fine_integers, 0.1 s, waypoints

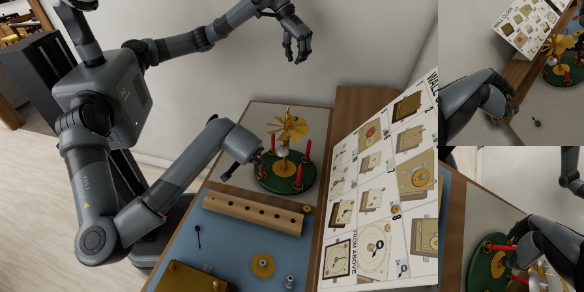R 520 -176 99, 50 16 -85, -36 93 -3, 40, tips 16 18 124, 26 75 125, 6 75 125, -13 40 66. L 682 121 284, 0 -1 -100, -65 76 -1, 15, tips 17 -31 123, 25 -63 124, 6 -63 124, -13 -41 67. Base. Camera 475 -691 629, -11 74 -66, 99 2 -14
52006,-17558,9906,-4851,25479,916,3999,1634,1832,12371,2608,7489,12481,560,7473,12496,-1308,3989,6625,68152,12068,28446,-10801,29497,-180,1515,1690,-3100,12338,2494,-6268,12422,560,-6262,12411,-1313,-4056,6680,0,0,0

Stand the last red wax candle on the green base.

52023,-17563,10289,-4851,25478,911,3946,1643,1844,12373,2565,7477,12478,560,7481,12492,-1328,3987,6637,68243,12104,28518,-10801,29497,-181,1483,1699,-3136,12341,2440,-6199,12426,560,-6217,12410,-1335,-4068,6600,-2,1,5
